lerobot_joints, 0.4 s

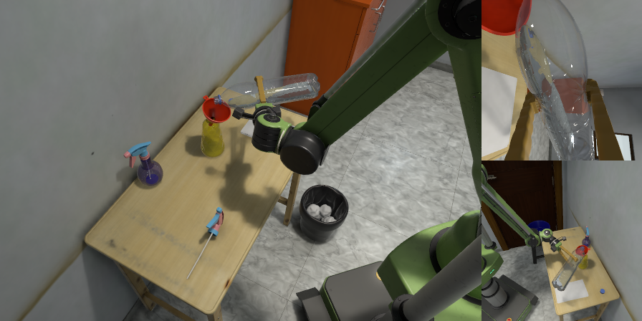R joints -45 33 156 -70 60 -13, 681 340 232, 92 -23 -31, 31 -3 95, 76. Torso joints 233. Camera -119 642 967, 60 -18 -78, -28 -96 0
{"j1.pos": -44.9, "j2.pos": 33.3, "j3.pos": 155.7, "j4.pos": -70.1, "j5.pos": 60.3, "j6.pos": -12.6, "grip.pos": 79, "t1.pos": 232.9}

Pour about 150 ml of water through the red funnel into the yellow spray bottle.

{"j1.pos": -45.0, "j2.pos": 31.4, "j3.pos": 151.9, "j4.pos": -65.9, "j5.pos": 63.4, "j6.pos": -19.3, "grip.pos": 70, "t1.pos": 233.0}
